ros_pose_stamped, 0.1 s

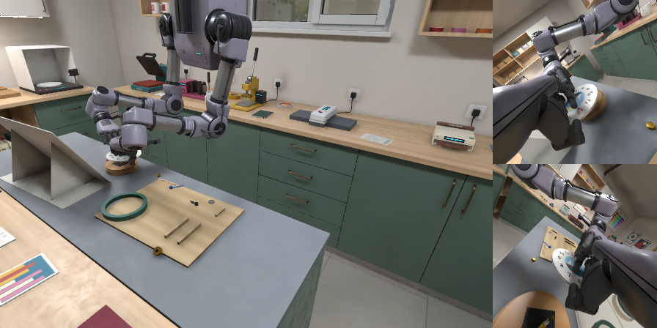R 410 -47 987, 0 37 -93, 0 93 37, 10, tips 15 28 108, 22 64 109, 5 44 74, -11 40 66, -27 38 59. L 410 47 986, 0 -37 -93, 0 93 -37, 11, tips 16 -28 109, 22 -64 109, 5 -44 74, -11 -40 66, -27 -38 59. Base. Camera 673 1044 1453, -58 -67 -46, -77 64 2
right_pose: {position: {x: 0.4099, y: -0.0470, z: 0.9873}, orientation: {x: 0.000, y: -0.982, z: -0.190, w: 0.001}}
right_gripper: {position: 0.0104}
right_thumb: {thumb_x: 0.0155, thumb_y: 0.0284, thumb_z: 0.1080}
right_index: {index_x: 0.0224, index_y: 0.0638, index_z: 0.1094}
right_middle: {middle_x: 0.0050, middle_y: 0.0437, middle_z: 0.0739}
right_ring: {ring_x: -0.0113, ring_y: 0.0402, ring_z: 0.0660}
right_little: {little_x: -0.0270, little_y: 0.0375, little_z: 0.0591}
left_pose: {position: {x: 0.4102, y: 0.0466, z: 0.9865}, orientation: {x: -0.002, y: 0.982, z: -0.187, w: 0.000}}
left_gripper: {position: 0.0106}
left_thumb: {thumb_x: 0.0162, thumb_y: -0.0282, thumb_z: 0.1086}
left_index: {index_x: 0.0224, index_y: -0.0637, index_z: 0.1094}
left_middle: {middle_x: 0.0050, middle_y: -0.0438, middle_z: 0.0738}
left_ring: {ring_x: -0.0113, ring_y: -0.0401, ring_z: 0.0665}
left_little: {little_x: -0.0270, little_y: -0.0375, little_z: 0.0591}
base: {forward: 0.0000, left: 0.0000, turn_left: 0.000}

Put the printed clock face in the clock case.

right_pose: {position: {x: 0.4094, y: -0.0438, z: 0.9876}, orientation: {x: 0.001, y: -0.981, z: -0.192, w: 0.001}}
right_gripper: {position: 0.0000}
right_thumb: {thumb_x: 0.0162, thumb_y: 0.0347, thumb_z: 0.1064}
right_index: {index_x: 0.0223, index_y: 0.0632, index_z: 0.1093}
right_middle: {middle_x: 0.0050, middle_y: 0.0437, middle_z: 0.0738}
right_ring: {ring_x: -0.0111, ring_y: 0.0397, ring_z: 0.0663}
right_little: {little_x: -0.0270, little_y: 0.0375, little_z: 0.0590}
left_pose: {position: {x: 0.4096, y: 0.0448, z: 0.9866}, orientation: {x: -0.001, y: 0.982, z: -0.188, w: 0.000}}
left_gripper: {position: 0.0000}
left_thumb: {thumb_x: 0.0162, thumb_y: -0.0352, thumb_z: 0.1066}
left_index: {index_x: 0.0223, index_y: -0.0631, index_z: 0.1093}
left_middle: {middle_x: 0.0050, middle_y: -0.0438, middle_z: 0.0737}
left_ring: {ring_x: -0.0113, ring_y: -0.0393, ring_z: 0.0660}
left_little: {little_x: -0.0270, little_y: -0.0375, little_z: 0.0590}
base: {forward: -0.0021, left: -0.0084, turn_left: -0.019}
